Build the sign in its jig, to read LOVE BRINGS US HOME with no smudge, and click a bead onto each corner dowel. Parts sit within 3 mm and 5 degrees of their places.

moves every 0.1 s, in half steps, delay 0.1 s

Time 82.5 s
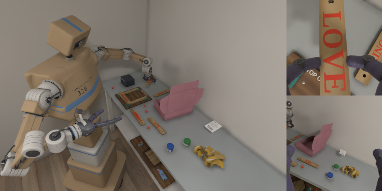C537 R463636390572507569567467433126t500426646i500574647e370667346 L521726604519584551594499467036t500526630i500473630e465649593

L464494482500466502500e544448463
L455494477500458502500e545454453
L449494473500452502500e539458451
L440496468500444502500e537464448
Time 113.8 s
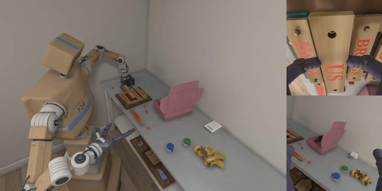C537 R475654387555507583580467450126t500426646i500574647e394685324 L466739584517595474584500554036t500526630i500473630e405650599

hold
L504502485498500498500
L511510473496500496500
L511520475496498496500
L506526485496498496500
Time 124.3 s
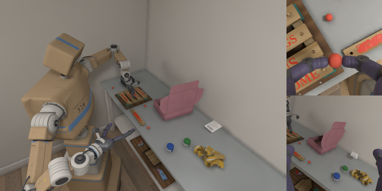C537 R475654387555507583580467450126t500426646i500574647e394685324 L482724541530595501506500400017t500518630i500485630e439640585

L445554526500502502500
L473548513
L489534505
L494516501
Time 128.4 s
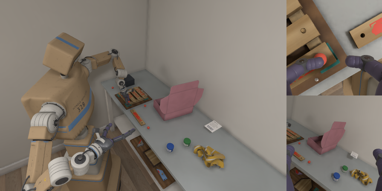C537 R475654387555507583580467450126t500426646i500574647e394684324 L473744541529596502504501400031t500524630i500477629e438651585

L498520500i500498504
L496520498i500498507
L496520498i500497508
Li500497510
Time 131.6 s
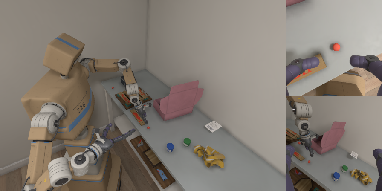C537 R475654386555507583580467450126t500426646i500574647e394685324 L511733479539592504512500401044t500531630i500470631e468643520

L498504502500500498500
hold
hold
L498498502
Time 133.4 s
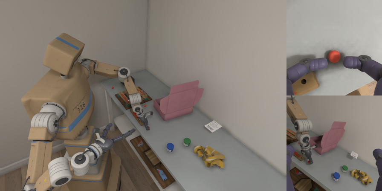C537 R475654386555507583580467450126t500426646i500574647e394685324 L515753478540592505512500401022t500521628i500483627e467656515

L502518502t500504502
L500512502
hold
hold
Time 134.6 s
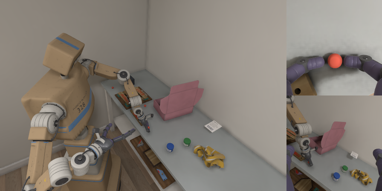C537 R475654386555507583580467450126t500426646i500574647e394685324 L516757478540591505512500401025t500521630i500479631e466660514

Lt500499500i500505500
Lt500498500i500505500
Lt500502500i500501500
Lt500500499i500503498
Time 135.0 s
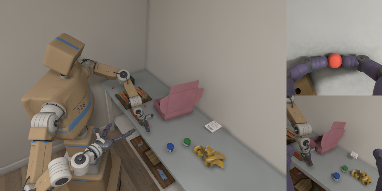C537 R475654386555507583580467450126t500426646i500574647e394685324 L516757478540591505512500401018t500518630i500484631e466660514

Lt500499498i500504497
Lt500496499i500505498
hold
hold
hold
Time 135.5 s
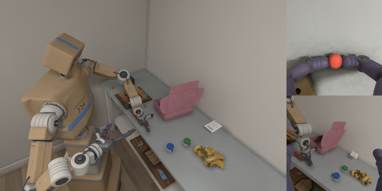C537 R475654386555507583580467450126t500426646i500574647e394685324 L516757478540591505512500401017t500518630i500485630e466660514

hold
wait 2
L496480502
L496458504
L497428510
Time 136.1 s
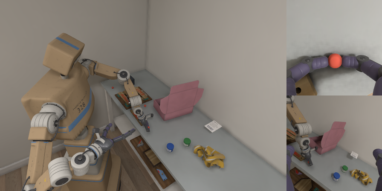C537 R475654386555507583580467450126t500426646i500574647e394685324 L516756479540591505512500401017t500518630i500485631e466659514

L494406521500498500500
L492398541500492500500
L491402561500488500500
L489420584500486502500
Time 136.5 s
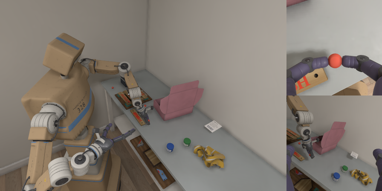C537 R475654386555507583580467450126t500426646i500574647e394685324 L515738483541591505514499401017t500518630i500485631e468646522

L489442602500486502500
L488462612500484502500
L486476614502482500500
L485484616502480500500
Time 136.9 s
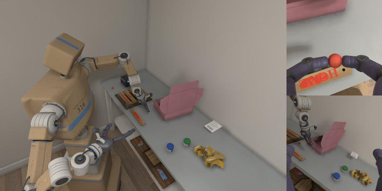C537 R475654387555507583580467450126t500426646i500574647e394685324 L513725503540591509524499403017t500518630i500485631e466637541

L485488616500480502500
L485492618500482502500
L485494620500482500500
L487496616500482500500
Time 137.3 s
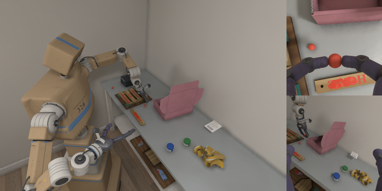C537 R475654386555507583580467450126t500426646i500574647e394685324 L510723529538591515538500408017t500518630i500485631e459635560

L487500618502482500500
L486510614502486500500
L486522610500488500500
L488540588500490500500
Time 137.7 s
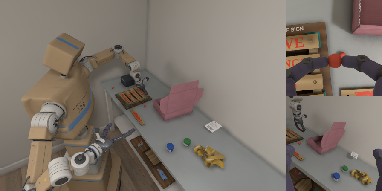C537 R475654387555507583580467450126t500426646i500574647e394685324 L507723555536591520549500413017t500518630i500485631e449637575

L491552565502492500500
L494546537
L497530512e502512498
L496514502e504500496
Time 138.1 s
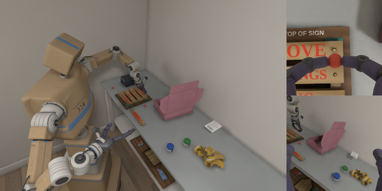C537 R475654387555507583580467450126t500426646i500574647e394685324 L506733569534591522554500416017t500518630i500485631e443643581

Le502500498
hold
L498498500
L500498500
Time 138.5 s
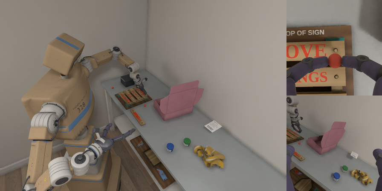C537 R475654387555507583580467450126t500426646i500574647e394685324 L505736570534591522554500416017t500518630i500485631e443644581

L507506505498500500500
L513514511
L511528509
L507538505
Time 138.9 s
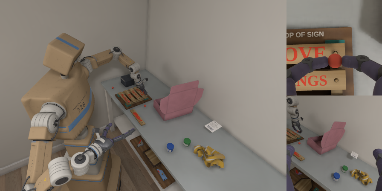C537 R475654387555507583580467450126t500426646i500574647e394685324 L507737571534592521554500416017t500518630i500485631e444645580

L502532504500500500500
L500520500
L498512500
L496510500
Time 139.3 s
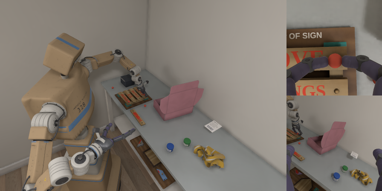C537 R475654387555507583580467450126t500426646i500574647e394685324 L509745571533592522554500416017t500518630i500485631e446648579

L496510500
L498506500
L498502500
hold
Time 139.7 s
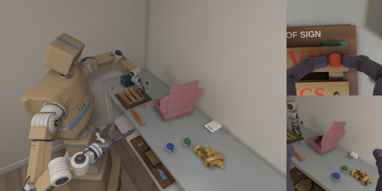C537 R475654387555507583580467450126t500426646i500574647e394685324 L509747571534592522554500416017t500518630i500485631e447650578

L498498500
hold
hold
hold
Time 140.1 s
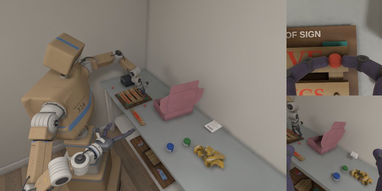C537 R475654387555507583580467450126t500426646i500574647e394685324 L509747571534592521554500416017t500518630i500485631e447650578

hold
L498498498
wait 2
L498496500i500503499
Lt500499500i500501500
L498494500t500501500i500499500
L498490500t500504500i500497500
L500480498t500506500i500495499
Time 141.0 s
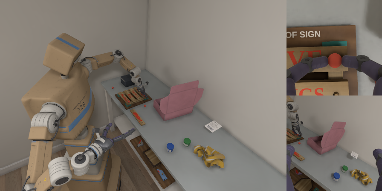C537 R475654387555507583580467450126t500426646i500574647e394685324 L509747571534592521554500416019t500519630i500483631e447650578

L503470494t500507500i500492500
L508472483t500503500i500494500
L515482474
L514494478
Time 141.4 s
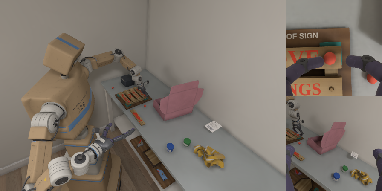C537 R475654387555507583580467450126t500426646i500574647e394685324 L510742569534592521554500416032t500525630i500477631e447647578

L510502485
L503512494
L498520498
L496522500
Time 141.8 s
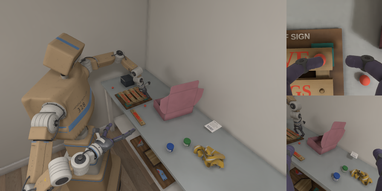C537 R475654387555507583580467450126t500426646i500574647e394685324 L512744566534592522554500416031t500525630i500477630e450648575

L496522500
L498524500
L496524498i500498505
L496524498i500497507
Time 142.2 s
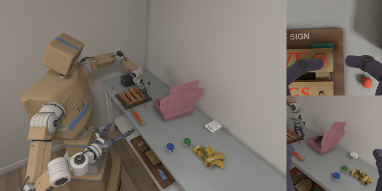C537 R475654386555507583580467450126t500426646i500574647e394685324 L513745566534591523554501416031t500525630i500477625e451650574

L496522498i500497508
L496510498i500497509
L496496498i500497510
L496484500i500497510
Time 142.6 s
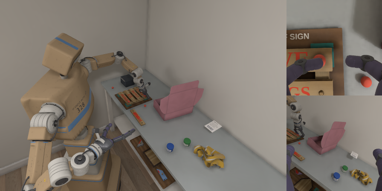C537 R475654386555507583580467450126t500426646i500574647e394685324 L512744566533592523554502416032t500525630i500476628e451649573

L496476502
L496482504
Li500501498
Li500502495
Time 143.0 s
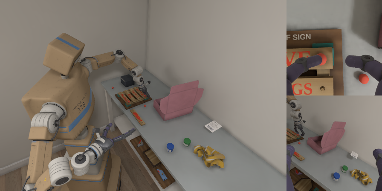C537 R475654387555507583580467450126t500426646i500574647e394685324 L512741566533592522554500416035t500525630i500473637e450647575

Li500502495
L498496500t500503500i500498497
L496482500t500506500i500494498
L492464501
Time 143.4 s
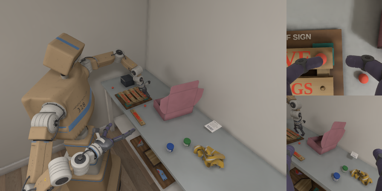C537 R475654387555507583580467450126t500426646i500574647e394685324 L512741566534592522554500416035t500526630i500475631e450647575

L477440511498498500500e482464518
L464418524498496500500
L447422548496492500500
L433444568494488503500
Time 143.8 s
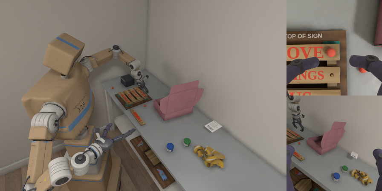C537 R475654387555507583580467450126t500426646i500574647e394685324 L507727570534592521556498417044t500531630i500470630e444640580

L427468583494486503500
L423486589496482502500
L419496585496480502500
L416502578498478502500
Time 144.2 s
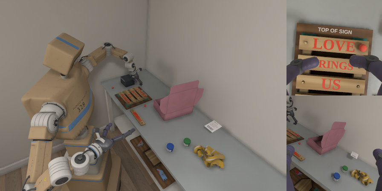C537 R475654387555507583580467450126t500426646i500574647e394685324 L491721588530593521565496424045t500531630i500470630e425640593

L409506570500476502500
L402508561500476504500
L397510550500476504500
L394514540502476504500
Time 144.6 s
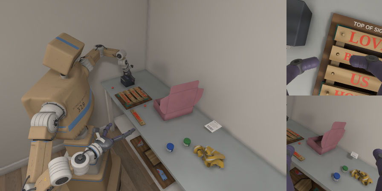C537 R475654387555507583580467450126t500426646i500574647e394685324 L470723602525594525577496437045t500531630i500470630e406647599

L388516528504476504500e418516501
L384516521506476501500e409496496
L385516515506480501500e409476492
L387520512506482499500e409462482
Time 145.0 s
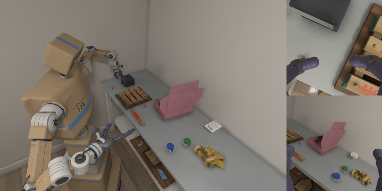C537 R475654387555507583580467450126t500426646i500574647e394685324 L446727609519593531587499451045t500531630i500470630e386652599

L401524511506486499500e423458478
L413528510506490499500e431474475
L440526505504494500500e449490477
L468520502
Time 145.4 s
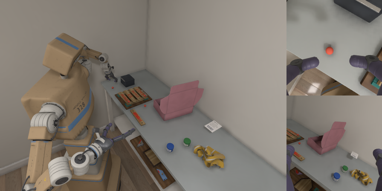C537 R475654387555507583580467450126t500426646i500574647e394685324 L425733611516591537592500460045t500531630i500470630e368644594

L486512502
L496504500
hold
hold
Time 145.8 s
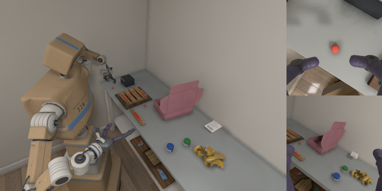C537 R475654387555507583580467450126t500426646i500574647e394685324 L423735611516591537592500460045t500531630i500470630e365644593

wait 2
L500510502t500494500i500505500
L502528504500500498500
L503548508
L503562512t500498499i500503499
L505562511t500492496i500513494e525526507
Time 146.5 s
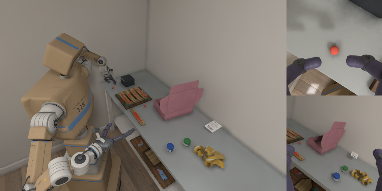C537 R475654387555507583580467450126t500426646i500574647e394685324 L424741612516591537592500460035t500525630i500474630e367646594

L503550508t500499499i500506498
L501538506t500492497i500515494
L501530506t500504503i500494504
L500520504
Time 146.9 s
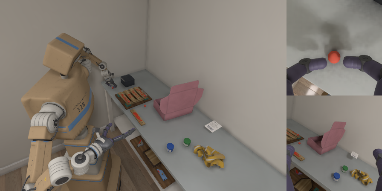C537 R475654387555507583580467450126t500426646i500574647e394685324 L425754615516591537592500460022t500521628i500483627e372651596

L498510502
L498504500
Lt500501500
hold
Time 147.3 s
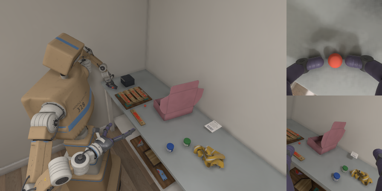C537 R475654387555507583580467450126t500426646i500574647e394685324 L425757615516591537592500460031t500524631i500476631e375652597

hold
Lt500493500i500505500
Lt500494500
Li500505500
Lt500498500i500505500
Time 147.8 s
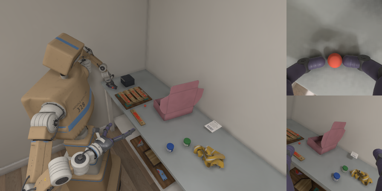C537 R475654387555507583580467450126t500426646i500574647e394685324 L425757615516591537592500460023t500519630i500480631e375652597

Li500505500
Lt500498500i500505500
Lt500501499i500501499
Lt500499498i500504497
hold
